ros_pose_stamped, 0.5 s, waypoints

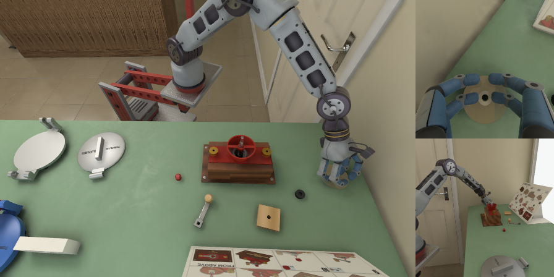R 1046 -304 15, 50 -34 -80, -56 -83 0, 12, tips 18 -15 130, 18 13 130, -18 18 130, -18 -18 130. Camera 808 -699 593, -29 50 -81, 89 45 -4
pose: {position: {x: 1.0457, y: -0.3041, z: 0.0153}, orientation: {x: 0.907, y: -0.277, z: 0.303, w: 0.094}}
gripper: {position: 0.0122}
thumb: {thumb_x: 0.0183, thumb_y: -0.0149, thumb_z: 0.1302}
index: {index_x: 0.0184, index_y: 0.0134, index_z: 0.1301}
middle: {middle_x: -0.0184, middle_y: 0.0183, middle_z: 0.1305}
ring: {ring_x: -0.0184, ring_y: -0.0183, ring_z: 0.1303}

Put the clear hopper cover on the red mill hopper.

pose: {position: {x: 1.0456, y: -0.3041, z: 0.0336}, orientation: {x: 0.907, y: -0.277, z: 0.303, w: 0.094}}
gripper: {position: 0.0000}
thumb: {thumb_x: 0.0183, thumb_y: -0.0112, thumb_z: 0.1269}
index: {index_x: 0.0184, index_y: 0.0056, index_z: 0.1258}
middle: {middle_x: -0.0184, middle_y: 0.0044, middle_z: 0.1240}
ring: {ring_x: -0.0184, ring_y: -0.0053, ring_z: 0.1239}
